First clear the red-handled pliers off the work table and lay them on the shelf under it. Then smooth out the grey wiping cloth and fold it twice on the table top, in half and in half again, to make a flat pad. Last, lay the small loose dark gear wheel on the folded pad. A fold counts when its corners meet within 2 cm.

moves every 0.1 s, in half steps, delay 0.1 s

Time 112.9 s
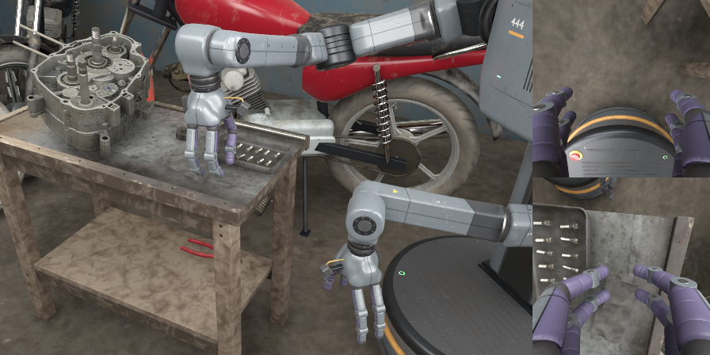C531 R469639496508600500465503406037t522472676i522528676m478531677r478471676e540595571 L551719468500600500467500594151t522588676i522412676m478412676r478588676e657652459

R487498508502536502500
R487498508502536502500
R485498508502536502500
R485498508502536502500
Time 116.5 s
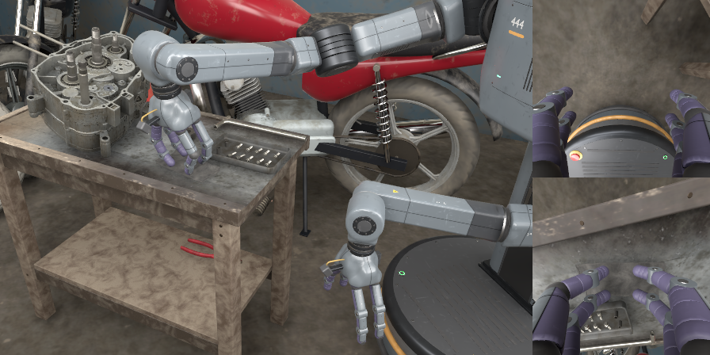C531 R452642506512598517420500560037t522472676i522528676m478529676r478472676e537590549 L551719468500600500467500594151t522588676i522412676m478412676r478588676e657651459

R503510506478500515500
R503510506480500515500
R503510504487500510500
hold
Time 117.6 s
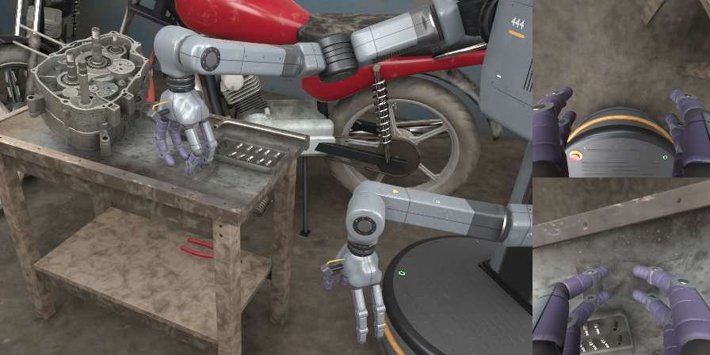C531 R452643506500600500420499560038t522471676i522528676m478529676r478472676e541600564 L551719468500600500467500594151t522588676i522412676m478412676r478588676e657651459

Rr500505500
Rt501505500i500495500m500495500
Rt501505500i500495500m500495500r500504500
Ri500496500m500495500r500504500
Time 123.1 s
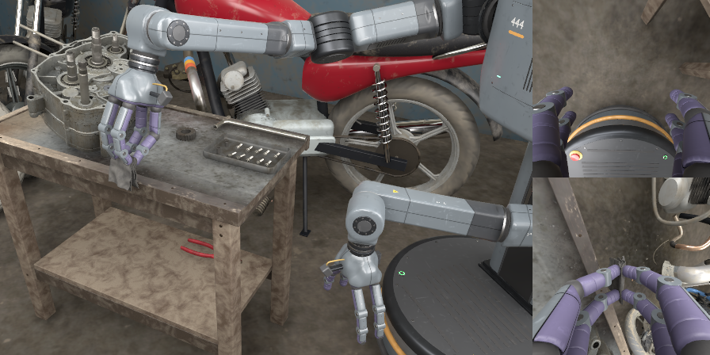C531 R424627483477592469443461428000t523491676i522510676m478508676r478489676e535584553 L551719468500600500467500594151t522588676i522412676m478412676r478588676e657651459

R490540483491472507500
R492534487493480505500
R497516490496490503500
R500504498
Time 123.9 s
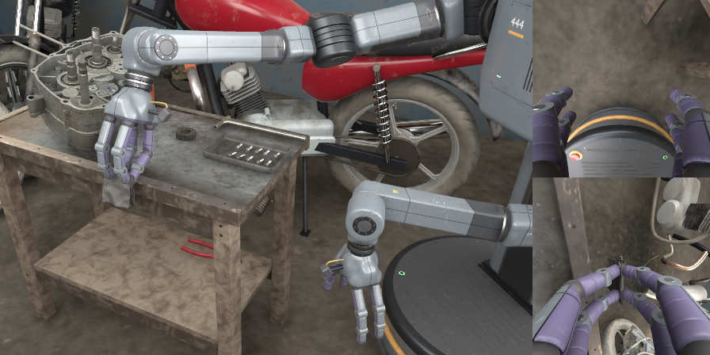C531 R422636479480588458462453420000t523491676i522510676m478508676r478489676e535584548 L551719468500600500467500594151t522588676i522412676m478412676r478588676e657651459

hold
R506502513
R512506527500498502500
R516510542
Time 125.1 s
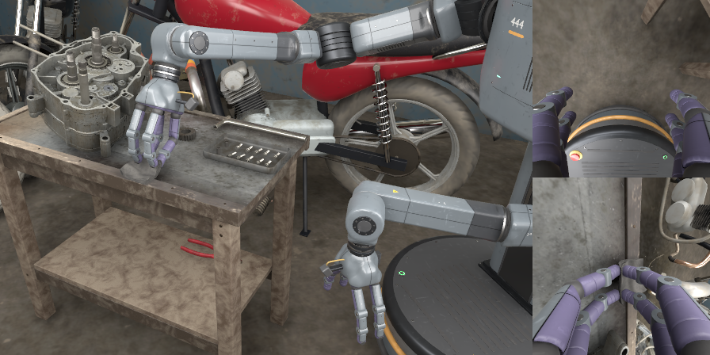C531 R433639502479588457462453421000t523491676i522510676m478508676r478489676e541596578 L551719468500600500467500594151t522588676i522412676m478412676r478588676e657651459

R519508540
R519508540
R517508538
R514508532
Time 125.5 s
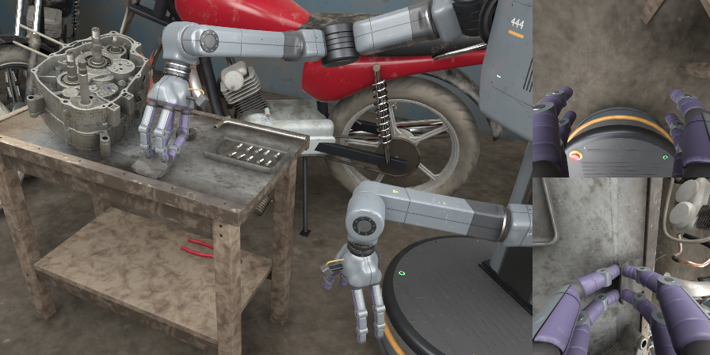C531 R437641511479588457462453421000t523491676i522510676m478508676r478489676e546598587 L551719468500600500467500594151t522588676i522412676m478412676r478588676e657651459

R512506527t499523488i500468482m500466480
R508502515t499516492i500477488m500476486r500524487
Rt499501497i500495496m500496495r500506495
Rt499490500i500508500m500510499r500493499
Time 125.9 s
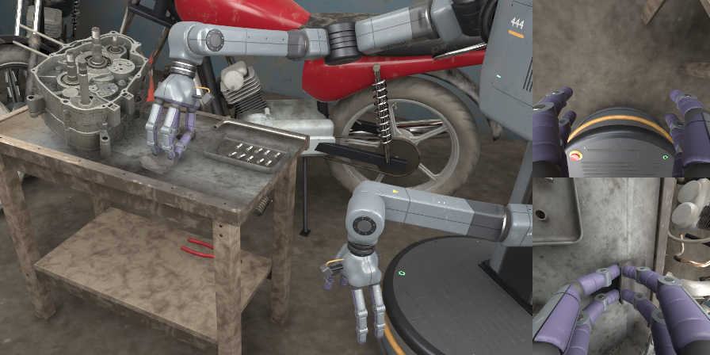C531 R439642516479588457462453421001t523491676i522510676m478508676r478489676e548598592 L551719468500600500467500594151t522588676i522412676m478412676r478588676e657651459

Rt499489500i500511500m500513500r500491500
Rt499489501i500512502m500514501r500489502
Rt500496500i500506501m500507501r500495501
Ri500501501m500501501
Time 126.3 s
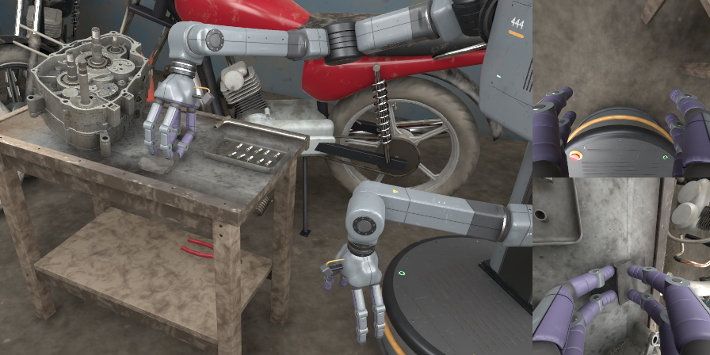C531 R439642515480588457462453420021t522480675i522521676m478521675r478480676e548598592 L551719468500600500467500594151t522588676i522412676m478412676r478588676e657651459

R500498500t500500501i500499500
R500488500
R500474502t500498501i500501500m500501500r500499500
R502468512506500497500t500499500i500501500
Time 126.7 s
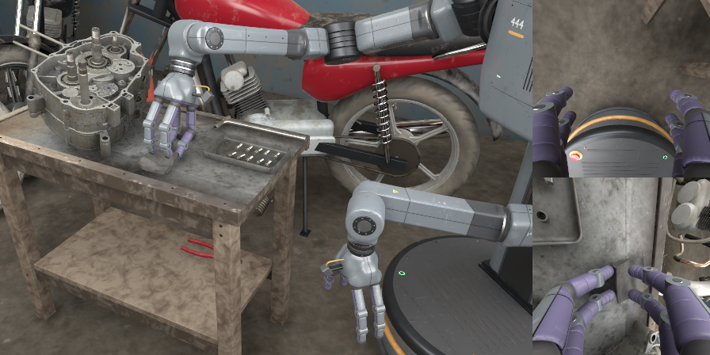C531 R439641515480588457462453420022t522479676i522521676m478521676r478479676e548598592 L551719468500600500467500594151t522588676i522412676m478412676r478588676e657651459

R505472522511500494500t500497500i500504500m500504500r500497500
R508482533515500494500i500503500r500497500
R510492545519500491500t500497500i500503500m500503500r500496500
R511496549521500489500t500496500i500503500m500503500r500496500
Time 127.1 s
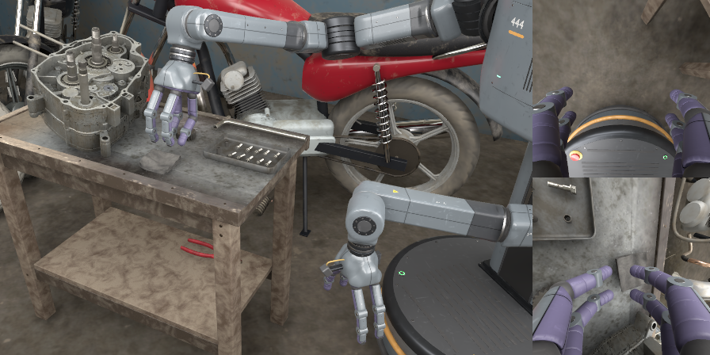C531 R440635522483592466461462417028t522476676i522524676m478524676r478477676e547595593 L551719468500600500467500594151t522588676i522412676m478412676r478588676e657651459

R511496549521500489500i500503500m500503500
R510498547523500489500t500496500i500505500m500504500r500496500
R510496547523500489500e492478497
R510498547523500491500t500495500i500505500m500505500r500495500
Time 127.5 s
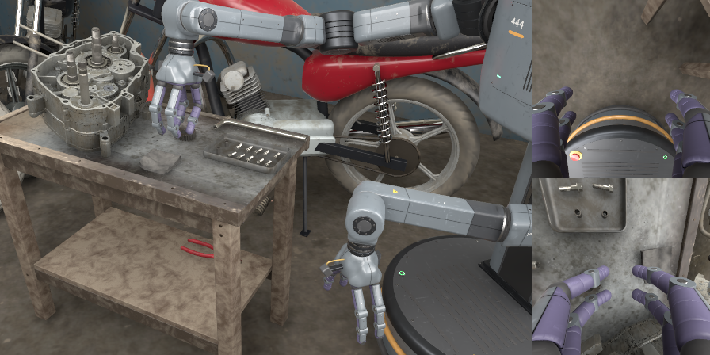C531 R443635532490597479458476412035t522473676i522527676m478527676r478473676e545591592 L551719468500600500467500594151t522588676i522412676m478412676r478588676e657651459

R509498549521500491500t500497500i500503500
R510500545519500489500t500495500i500505500m500505500r500495500
R509504539519500489500r500496500
R505510524
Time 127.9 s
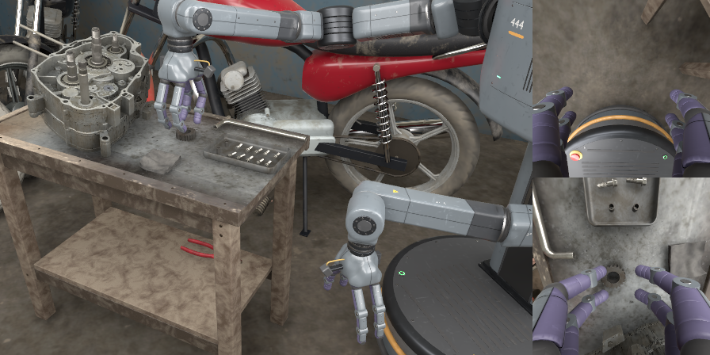C531 R445635543497600494457493410045t522468676i522532676m478532676r478468676e544588592 L551719468500600500467500594151t522588676i522412676m478412676r478588676e657652459

R501518508506500499500
R500514502502500500500
hold
hold
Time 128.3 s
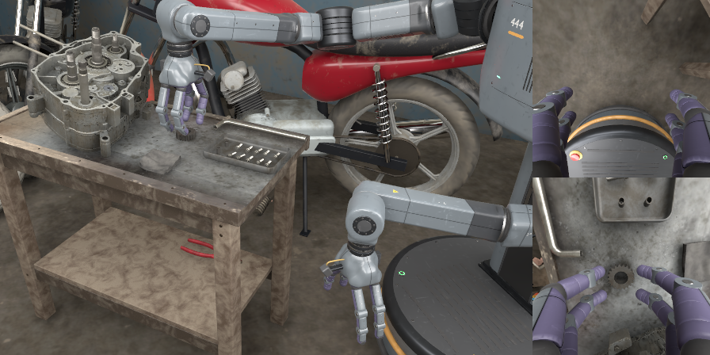C531 R446637546500600500457500410050t522465676i522534676m478534676r478465676e544588591 L551719468500600500467500594151t522588676i522412676m478412676r478588676e657652459

hold
hold
R502512500
R504524499
R502526500
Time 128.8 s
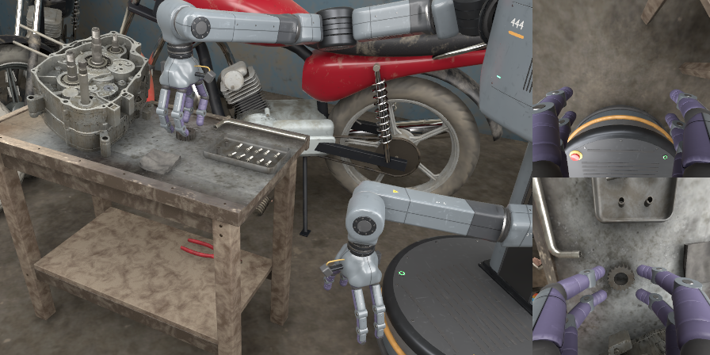C531 R446639546500600500457500410050t522465676i522535676m478534676r478465676e544588591 L551719468500600500467500594151t522588676i522412676m478412676r478588676e657652459

R500520500
R500512500
hold
hold
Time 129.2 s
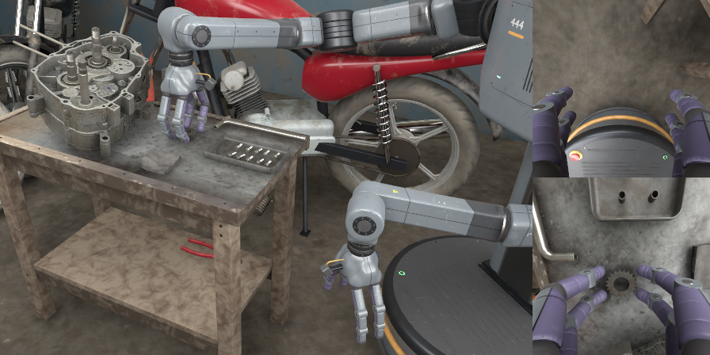C531 R446643546500600500457500410050t522465676i522535676m478534676r478465676e544590591 L551719468500600500467500594151t522588676i522412676m478412676r478588676e657652459

Rt500505500i500495500m500495500r500504500
Rt500506500m500494500r500505500
Rt500506500i500494500m500494500r500505500
Rt500506500i500494500m500494500r500505500
Rt500506500i500494500m500494500r500505500
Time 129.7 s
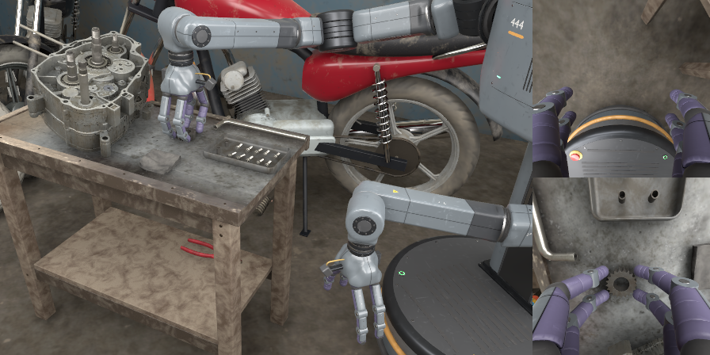C531 R446643546500600500457500410038t522472676i522529676m478528676r478470676e544590591 L551719468500600500467500594151t522588676i522412676m478412676r478588676e657652459

Rt500506500i500494500m500494500r500505500
Rt500501499i500494500m500499499r500505500
Rt500500499i500499500r500505500
Rt500507498i500493498m500490497r500506498
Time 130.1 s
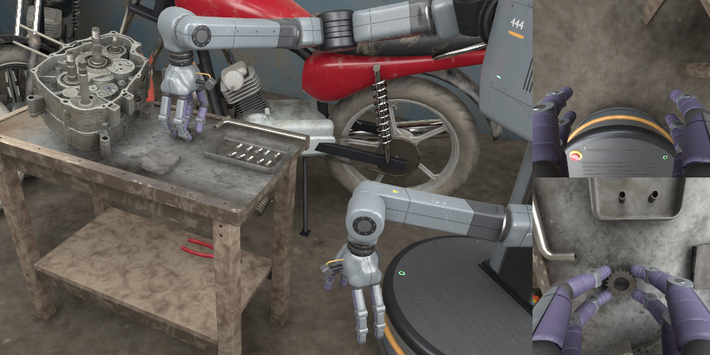C531 R446643546500600500457500410030t522474676i522524677m478526677r478475676e544590591 L551719468500600500467500594151t522588676i522412676m478412676r478588676e657652459

Rt500517495i500481493m500477493r500517494
Rt500523491i500470487m500467487r500527488
Rt499518493i500476490m500474490r500522491
Ri500478491
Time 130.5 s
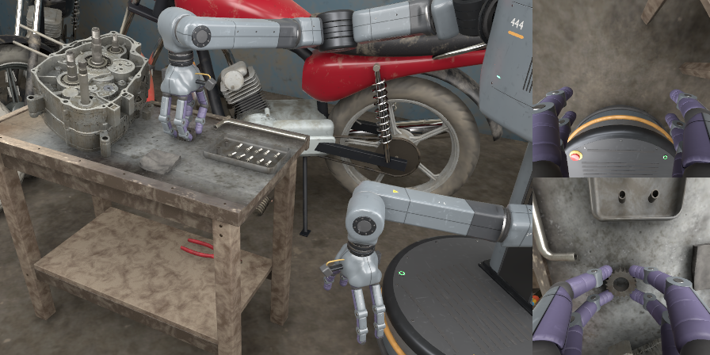C531 R446643546500600500457500410024t523478676i522521675m478523676r478477675e544590591 L551719468500600500467500594151t522588676i522412676m478412676r478588676e657652459

hold
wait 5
R500482498
R500466498
R499454490
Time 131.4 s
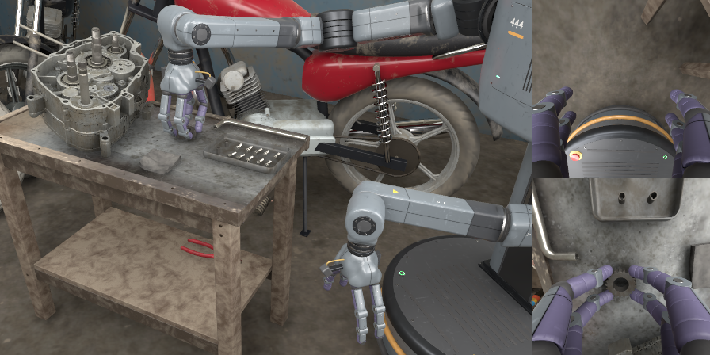C531 R446642546500600500457500410024t523478675i522521675m478523676r478477675e544590591 L551719468500600500467500594151t522588676i522412676m478412676r478588676e657652459

R495452478t499518493i500477490m500473489r500523491
R485466450t499520492i500474488m500470487r500526489
R477486422502502500500t499522491i500470486m500467485r500529487
R473496405t498523490i500469485m500466484r500531486
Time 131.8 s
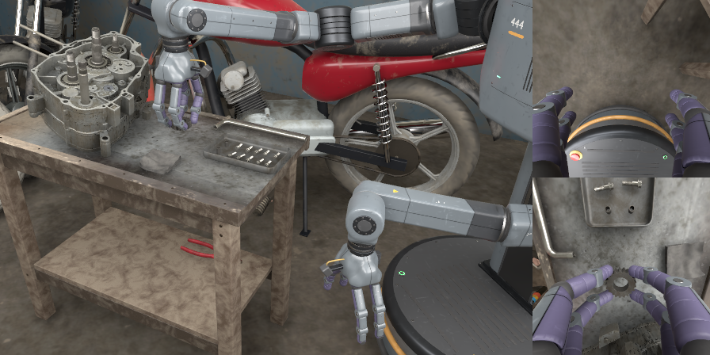C531 R444633538500600500457500410023t524479675i522521675m478523676r478477675e541587586 L551719468500600500467500594151t522588676i522412676m478412676r478588676e657652459

R471498401
R471498403500500500500
R473500407
R481510430
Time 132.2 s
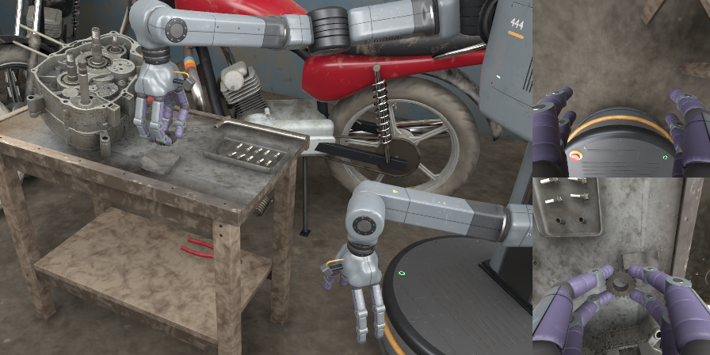C531 R437633517501600500456501410022t524479675i522521675m478523676r478477675e535583564 L551719468500600500467500594151t522588676i522412676m478412676r478588676e657652459

R488520459
R494526485
R497524496
R500514500
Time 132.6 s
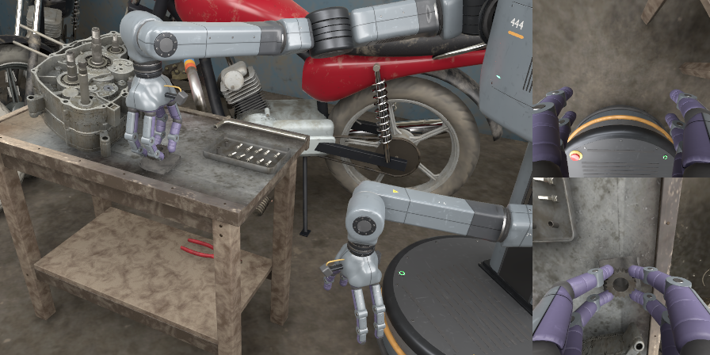C531 R435638509501600500456501410022t524479675i522521675m478523676r478477675e534580551 L551719468500600500467500594151t522588676i522412676m478412676r478588676e657652459

R500504502
hold
hold
hold
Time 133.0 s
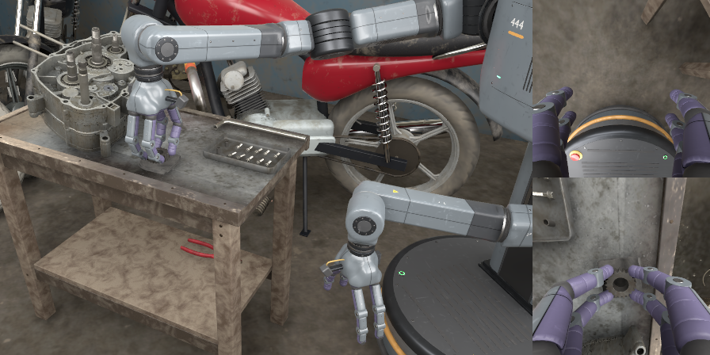C531 R435639509500600500456500410022t524479675i522520675m478523676r478477675e534581551 L551719468500600500467500594151t522588676i522412676m478412676r478588676e657652459

R500502498
R500508500e501496504
R502510500
R500508502
R500510498
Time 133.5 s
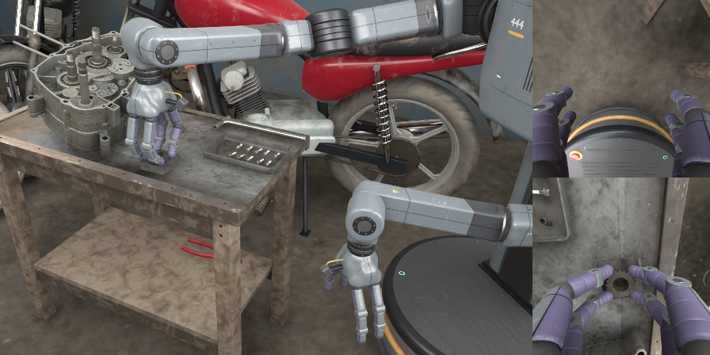C531 R435641509500600500456500410022t524479675i522520675m478523676r478477675e534581552 L551719468500600500467500594151t522588676i522412676m478412676r478588676e657651459

R500510498
R502510500
R502512502t498522491i500470486m500467485
R500500500t498514494i500479491m500476490r500522491
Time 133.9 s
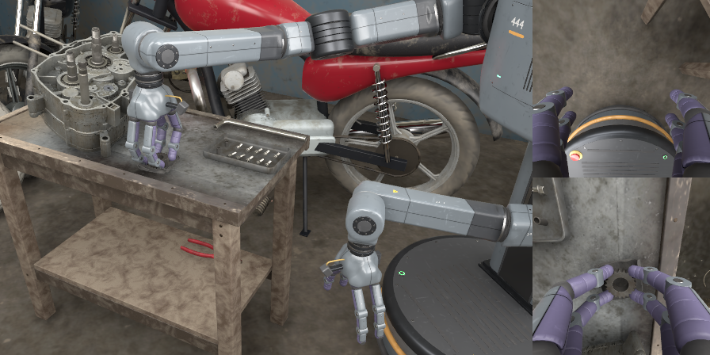C531 R435642509500600500456500410022t524479675i522520675m478523675r478477675e535582552 L551719468500600500467500594151t522588676i522412676m478412676r478588676e657651459

Rt498500499i500497498m500495498r500505498
Rt499490501i500511501m500508500r500492501
Rt498489500i500513501m500510500r500491500
Rt498489501i500514502m500511501r500491501
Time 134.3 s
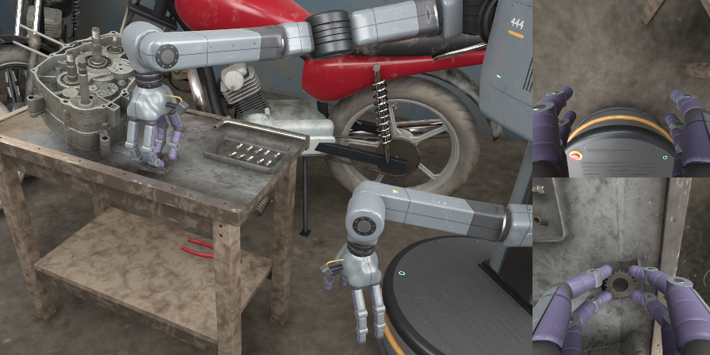C531 R435642509500600500456500410025t524477675i522521675m478524675r478475675e535582551 L551719468500600500467500594151t522588676i522412676m478412676r478588676e657651459

Rt499495500i500506500m500506500r500495500
R500494500i500502500m500503500r500496500
R500480500t500499500r500497500
R502464500t500497500i500503500m500503500r500496500
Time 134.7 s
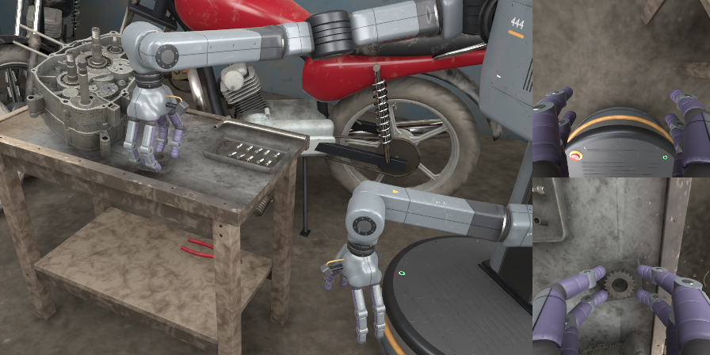C531 R435642509500600500456500410048t522466676i522534676m478534676r478466676e535582551 L551719468500600500467500594151t522588676i522412676m478412676r478588676e657651459

R508444503r500498500
R519434506t500495500i500506500m500505500r500496500
R538438509t500496500m500504500r500496500
R556448515t500498500i500502500m500502500r500498500
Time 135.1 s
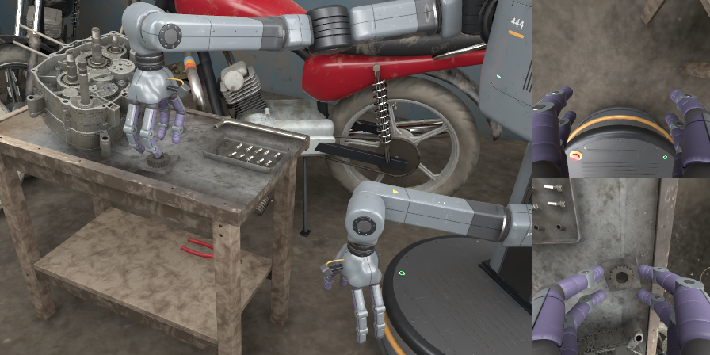C531 R436633509500600500456500410053t522464676i522536676m478536676r478463676e534580556 L551719468500600500467500594151t522588676i522412676m478412676r478588676e657651459

R571452519t500495500i500505500m500505500r500494500e516518587
R582448521t500498500i500502500m500502500r500498500e518508588
R586446521t500493500i500508500m500508500r500493500e518486588
R584448521t500498500i500502500m500502500r500498500e518462586
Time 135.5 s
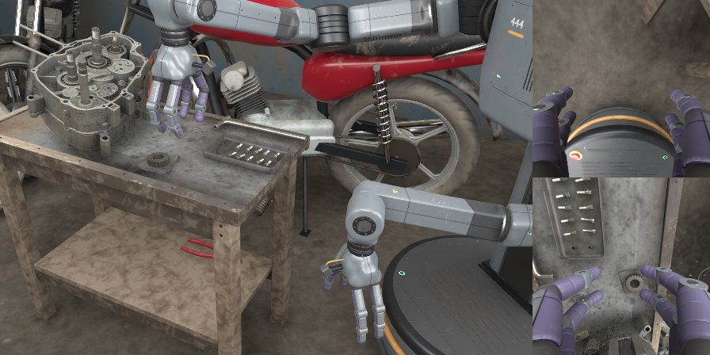C531 R452619513499600500456500410064t522458676i522541676m478541676r478458676e537583574 L551719468500600500467500594151t522588676i522412676m478412676r478588676e657651459

R569460517t500494500i500506500m500506500r500494500e515456569
R548474512e512462547
R525488505e507474525
R508496501e501488506
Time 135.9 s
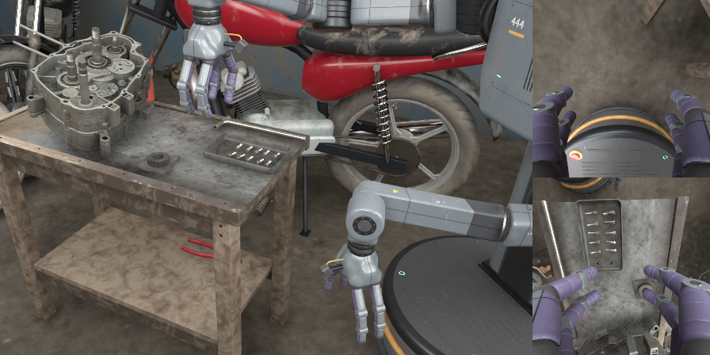C531 R467610517499600501456500410075t522453676i522547676m478547676r478453676e541575590 L551719468500600500467500594151t522588676i522412676m478412676r478588676e657651459

Re500502498
hold
hold
hold
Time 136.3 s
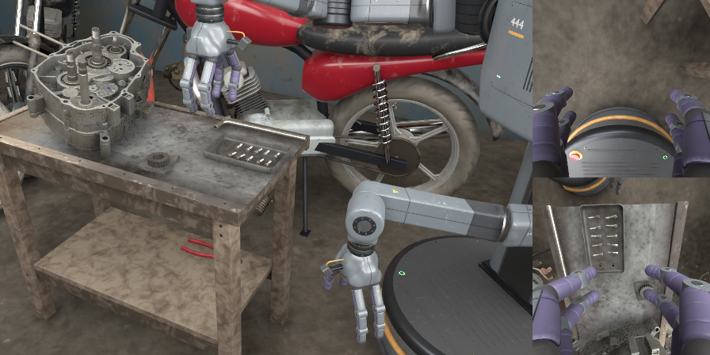C531 R468610517500600500456500410077t522452676i522548676m478548676r478452676e541574591 L551719468500600500467500594151t522588676i522412676m478412676r478588676e657651459

hold
hold
hold
R500500500
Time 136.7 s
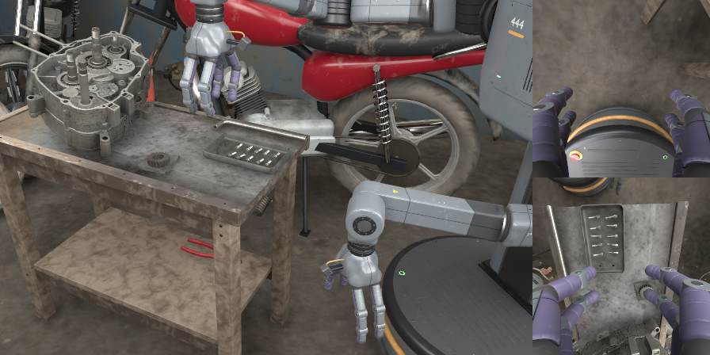C531 R468610517500600500456500410077t522452676i522548676m478548676r478452676e541574591 L551719468500600500467500594151t522588676i522412676m478412676r478588676e657651459

hold
hold
